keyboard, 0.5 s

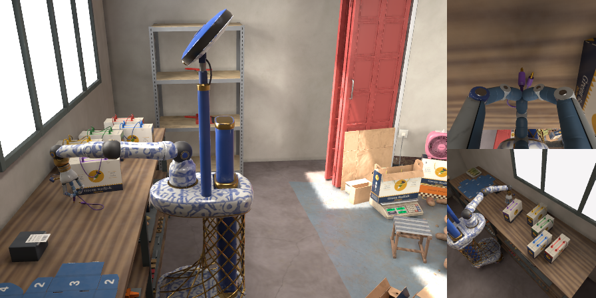R -780 977 1863, 25 97 -2, 52 -11 85, 0, tips 0 -8 133, 8 6 133, -5 3 132. Base. Camera 1039, 0 36 93, 100 1 0

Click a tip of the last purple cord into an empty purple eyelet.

> r63 k4 q17 j4
